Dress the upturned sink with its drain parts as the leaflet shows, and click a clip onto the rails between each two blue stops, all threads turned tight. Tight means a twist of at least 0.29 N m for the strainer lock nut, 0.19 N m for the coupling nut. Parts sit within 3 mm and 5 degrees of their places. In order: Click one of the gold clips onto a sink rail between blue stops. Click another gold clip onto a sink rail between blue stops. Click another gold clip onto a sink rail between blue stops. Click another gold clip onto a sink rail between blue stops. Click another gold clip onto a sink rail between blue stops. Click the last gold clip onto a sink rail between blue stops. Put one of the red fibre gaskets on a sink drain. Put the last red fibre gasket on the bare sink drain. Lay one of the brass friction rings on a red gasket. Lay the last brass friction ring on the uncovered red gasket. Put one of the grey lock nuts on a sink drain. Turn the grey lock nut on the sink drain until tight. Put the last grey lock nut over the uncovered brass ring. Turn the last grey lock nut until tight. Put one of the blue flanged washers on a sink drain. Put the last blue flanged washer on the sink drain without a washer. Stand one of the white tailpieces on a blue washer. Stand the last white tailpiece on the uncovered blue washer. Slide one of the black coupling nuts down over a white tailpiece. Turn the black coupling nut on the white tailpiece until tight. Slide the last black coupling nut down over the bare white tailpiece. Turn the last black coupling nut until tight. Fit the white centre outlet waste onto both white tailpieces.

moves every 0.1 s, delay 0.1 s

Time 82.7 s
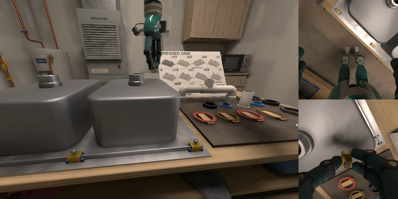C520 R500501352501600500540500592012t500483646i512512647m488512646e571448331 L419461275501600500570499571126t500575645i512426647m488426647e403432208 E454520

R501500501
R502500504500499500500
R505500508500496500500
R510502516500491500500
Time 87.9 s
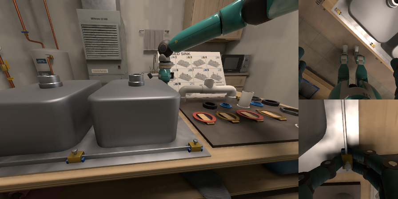C520 R516544375500600500490500599009t500485644i512511646m488511646e573463333 L419461275501600500570499571126t500575645i512426647m488426647e403432208 E454520

R501513500t500529484m500477489
R501509500t500532482i500476488m500476488
R501504500t500533480i500474487m500474487
R501500500i500474486
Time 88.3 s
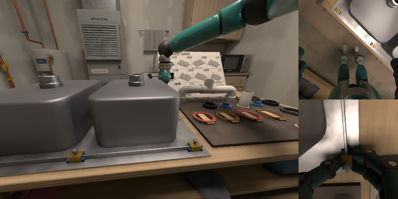C520 R516544376500600500490500599009t500484644i512511646m488511645e573463333 L419461275501600500570499571126t500575645i512426647m488426647e403432208 E454520

R500497500m500474486
R500497500
R500497500
hold
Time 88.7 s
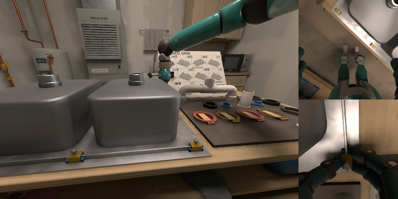C520 R516543375500600500490500599009t500485644i512511646m488511646e573462333 L419461275501600500570499571126t500575645i512426647m488426647e403432208 E454520

Rt500532482i500474487m500474487
Rt500525487i500480491m500480491
R500498500t500509496i500493497m500493497
R500499500t500499500i500501500m500501500
Rt500498500i500502500m500502500
Rt500497500i500503500m500503500
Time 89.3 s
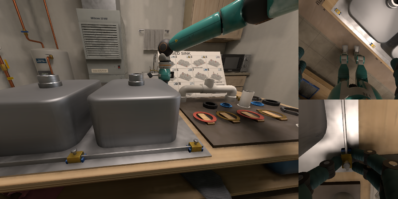C520 R516543375500600500490500599013t500482645i512513647m488512647e573462333 L419461275501600500570499571126t500575645i512426647m488426647e403431208 E454520

Rt500497499i500504499m500504499
Rt500494500i500508500m500508500
hold
Rt500498501
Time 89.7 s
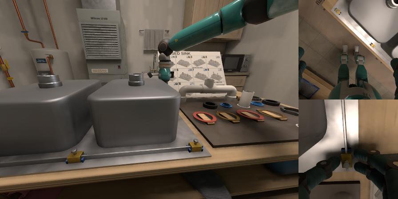C520 R516542375500600500490500599023t500478645i512518646m488518646e573462333 L419461275501600500570499571126t500575645i512426647m488426647e403432208 E454520

R501502500
hold
R500501499i500501500m500501500
hold
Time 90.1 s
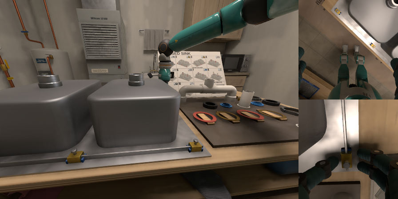C520 R516543375500600500490500599027t500477645i512521646m488521647e573462333 L419461275501600500570499571126t500575645i512426647m488426647e403432208 E454520

R500500500
hold
R500499500
R500496500
R500490500
R501484501
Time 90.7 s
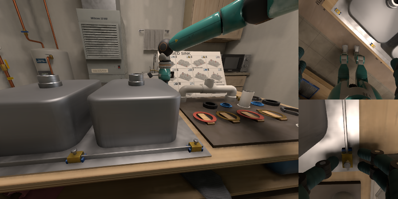C520 R516542375500600500490500599028t500477645i512522647m488522647e573462333 L419461275501600500570499571126t500575645i512426647m488426647e403432208 E454520

R505479503500501500500
R511475506500502500500
R519473510500505500500t500491500i500508500m500509500
R528472515500508500500
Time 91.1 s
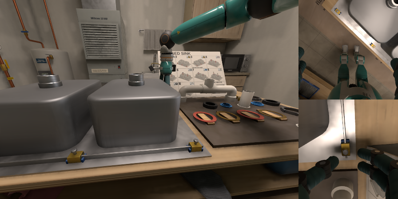C520 R519533376500600500491500600028t500477645i512522647m488522647e576459331 L419461275501600500570499571126t500575645i512426647m488426647e403432208 E454520

R538473519500512500500t500493500m500507500
R546475521500517500500
R552479521500522499500i500502500
R555483520499526499500i500501500
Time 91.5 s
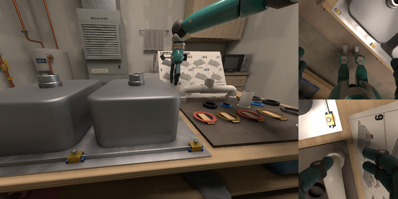C520 R535521384499600500510500600044t500469645i512530647m488530647e583454328 L419461275501600500570499571126t500575645i512426647m488426647e403432208 E454520

R556489517500528500500
R557496513500530500500
R559502510500532500500
R560507507500533500500
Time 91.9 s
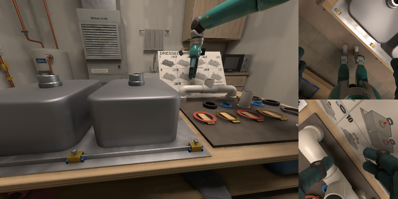C520 R559516391500600500550501587044t500469645i512530647m488530647e590451323 L419461275501600500570499571126t500575645i512426647m488426647e403432208 E454520

R560511503500532499500
R560513499500530499500
R559514495500528500500
R559514492500526500500
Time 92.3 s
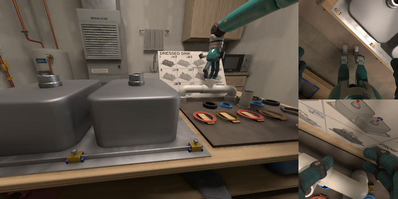C520 R586520392500600500585500553044t500469645i512530647m488530647e596450319 L419461275501600500570499571126t500575645i512426647m488426647e403432208 E454520

R555516490500522500500
R549519489500517500500
R539520490500511499500
R529518492500507499500
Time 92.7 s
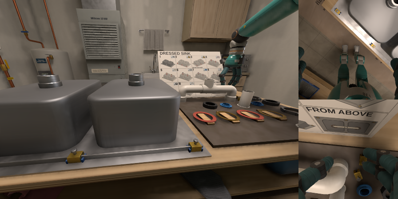C520 R610527388499600500598501522044t500469645i512530647m488530647e599450316 L419461275501600500570499571126t500575645i512426647m488426647e403432208 E454520

R518516495500504500500
R508512497
R502508499
hold
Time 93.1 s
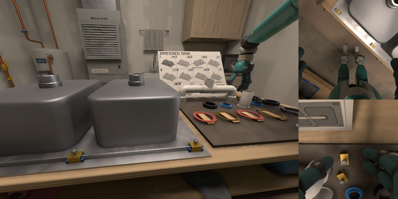C520 R619534385500600500599500515044t500469645i512530647m488530647e600452317 L419461275501600500570499571126t500575645i512426647m488426647e403432208 E454520

hold
hold
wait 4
R501500498
R502502496
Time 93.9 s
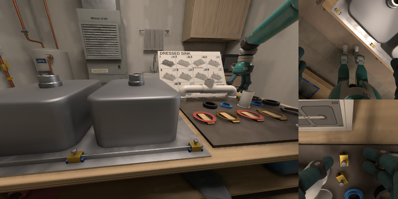C520 R619535385500600500599500515044t500469645i512530647m488530647e599453317 L419461275501600500570499571126t500575645i512426647m488426647e403432208 E454520

R503505495
R503508495499501500500
R502510496
R500510498
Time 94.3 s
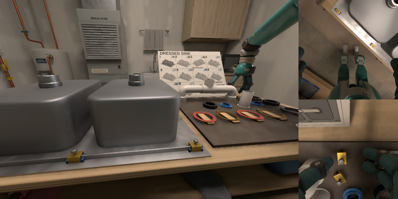C520 R620537383500600500599500514044t500469645i512530647m488530647e600452316 L419461275501600500570499571126t500575645i512426647m488426647e403432208 E454520

R500507499
R500504499
R501502500
R501501500
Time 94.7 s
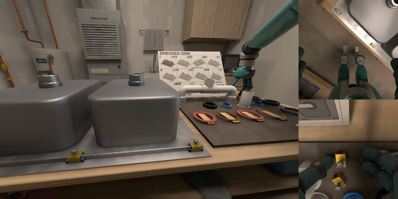C520 R620540382500600500599500514044t500469645i512530647m488530647e600453317 L419461275501600500570499571126t500575645i512426647m488426647e403432208 E454520

hold
hold
R499500500
Rt500504500i500496500m500496500
Rt500512500i500488500m500488500
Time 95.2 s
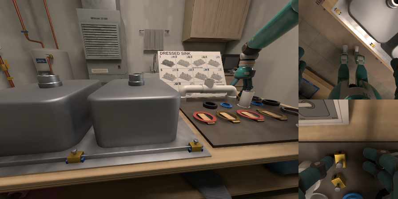C520 R620540382500600500599500514044t500469645i512530647m488530647e600453317 L419461275501600500570499571126t500575645i512426647m488426647e403432208 E454520

Rt500512500i500488500m500488500
Rt500512500i500488500m500488500
Rt500502500i500499500m500498500
Rt500505499i500496499m500496499
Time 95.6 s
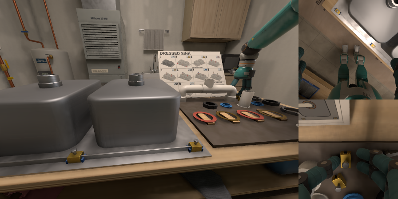C520 R620540382500600500599500514021t500480646i512519647m488519647e600453317 L419461275501600500570499571126t500575645i512426647m488426647e403432208 E454520

Rt500505500i500495500m500495500
Rt500505500i500495500
Ri500496500
Rt500502499i500499499m500499499
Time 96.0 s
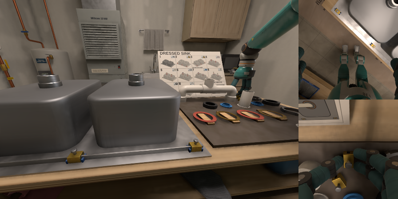C520 R620540382500600500599500514013t500485646i512515647m488515647e600453317 L419461275501600500570499571126t500575645i512426647m488426647e403432208 E454520

R500501500t500506497i500497498m500497498
Rt500508496i500495497m500494497
hold
Rt500508497i500493498m500493498
hold
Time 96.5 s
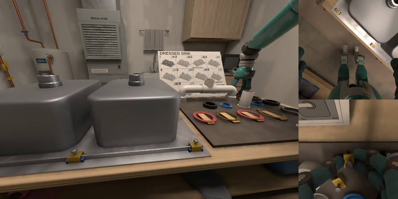C520 R620540382500600500599500514012t500486645i512515646m488514646e600454317 L419461275501600500570499571126t500575645i512426647m488426647e403432208 E454520

hold
R500497500t500507498i500494499m500494498
R500493500t500506498i500495499m500495498
R499488500
R498483501t500505498m500496498
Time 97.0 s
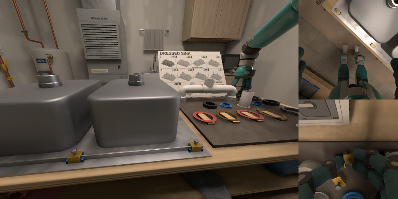C520 R620539382500600500599500514012t500486645i512515647m488514646e600453316 L419461275501600500570499571126t500575645i512426647m488426647e403432208 E454520

R491476502500499500500i500496498
R482471503500497500500m500496499
R470469505500495500500
R459471507500494500500
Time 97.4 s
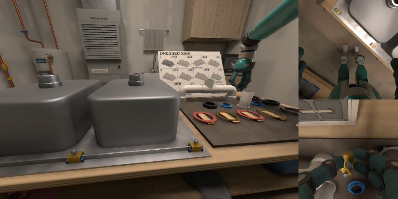C520 R616529383500600500599500516012t500485645i512515646m488514646e601448314 L419461275501600500570499571126t500575645i512426647m488426647e403432208 E454520

R449477508500491500500
R442482508499488500500i500496499
R437488507499485500500
R435492505500484500500
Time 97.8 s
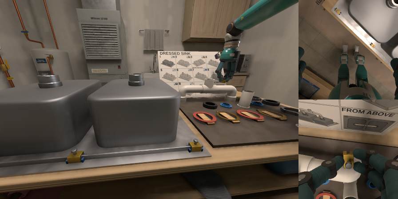C520 R595519387500600499596500529012t500485645i512515646m488515647e600446314 L419461275501600500570499571126t500575645i512426647m488426647e403432208 E454520

R434493504500483501500
R434494503499481501500
R435495501499480500500
R435494499499479500500
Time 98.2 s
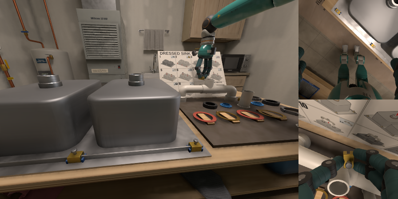C520 R566516389500600498585501553012t500486645i512515646m488515647e593451321 L419461275501600500570499571126t500575645i512426647m488426647e403432208 E454520

R434494497499479501500e470509518
R435494496500479501500
R435494494500478501500
R435495492499478501500
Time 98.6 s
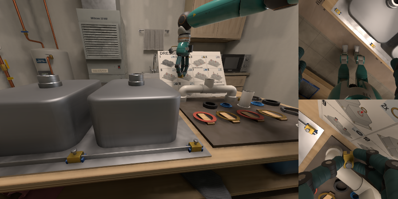C520 R537513388501600498563502578012t500486645i512515646m488515647e580456329 L419461275501600500570499571126t500575645i512426647m488426647e403432208 E454520

R435495491499479501500
R436495490499480501500
R436495488500480501500
R436496486500481501500
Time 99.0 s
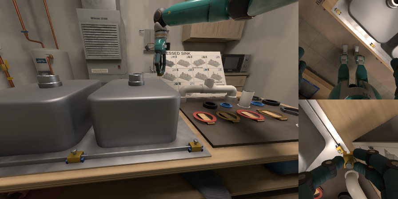C520 R508511384500600496535504594012t500486645i512515646m488515647e561460335 L419461275501600500570499571126t500575645i512426647m488426647e403432208 E454520

R436496484499482501500
R437496483499484501500
R438498482500486501500
R441501481500487501500
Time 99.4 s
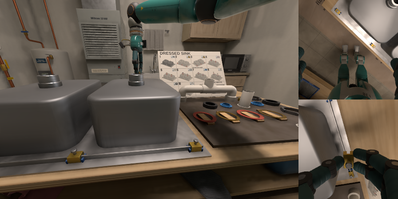C520 R480509378500600495508505600012t500486645i512515646m488515647e538461336 L419461275501600500570499571126t500575645i512426647m488426647e403432208 E454520

R449509482500490501500
R459517485500493501500
R472522490500496500500
R483523494
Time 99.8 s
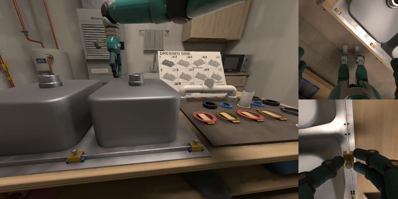C520 R457512371500600495492505600012t500486645i512515646m488515647e517463330 L419461275501600500570499571126t500575645i512426647m488426647e403432208 E454520

R492519498
R498513500500500501500
R500506500
hold
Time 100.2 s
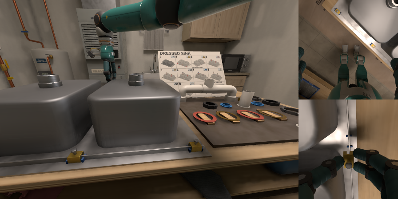C520 R452520369500600495490505599012t500486645i512515646m488515647e512467328 L419461275501600500570499571126t500575645i512426647m488426647e403432208 E454520

hold
R499505500500499500500
R499511500500498499500
R498519499500498499500
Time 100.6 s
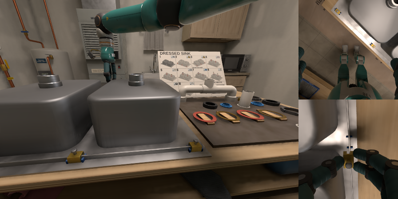C520 R452521369500600495490505599012t500486645i512515646m488515647e512467328 L419461275501600500570499571126t500575645i512426647m488426647e403432208 E454520

R497524499500498500500
R498526499500498500500
R499525500
R500519500
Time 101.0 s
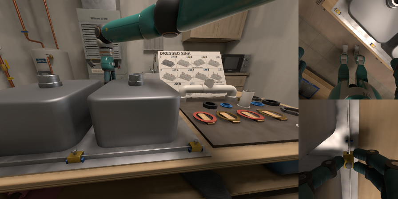C520 R451531369501600495487505599012t500486645i512515646m488515647e510472327 L419461275501600500570499571126t500575645i512426647m488426647e403432208 E454520

R500512500
R500505500
hold
hold
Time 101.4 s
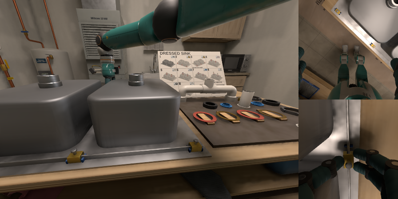C520 R451537369501600495486505599012t500486645i512515646m488515647e510475327 L419461275501600500570499571126t500575645i512426647m488426647e403432208 E454520

hold
R500501500t500507498i500494498m500494498
R500503500t500507497m500493497
R500506500t500508497i500493498
R500508500
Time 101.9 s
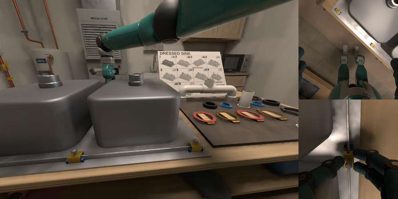C520 R451538369501600495486505599012t500486645i512515646m488514646e510475327 L419461275501600500570499571126t500575645i512426647m488426647e403432208 E454520

R500507500
R500506500
hold
hold
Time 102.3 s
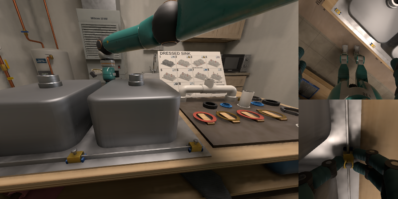C520 R451541369501600495486505599011t500486645i512515647m488514646e509477326 L419461275501600500570499571126t500575645i512426647m488426647e403432208 E454520

hold
R500503500t500515493i500488495m500488495
R500505500t500525487i500480491m500480491
R500507500t500529483i500477488m500477489
R500509500t500530483i500476489m500476489
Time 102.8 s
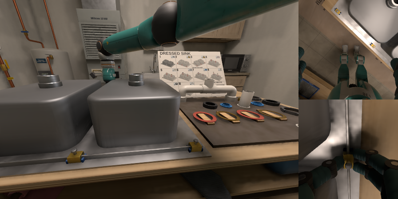C520 R451542369501600495487505599010t500486645i512514646m488513646e509478326 L419461275501600500570499571126t500575645i512426647m488426647e403432208 E454520

R501512500t500530482i500476489
R501514500t500531481i500475488m500475488
R501514500t500532480
R501513500t500533479i500474487m500474487
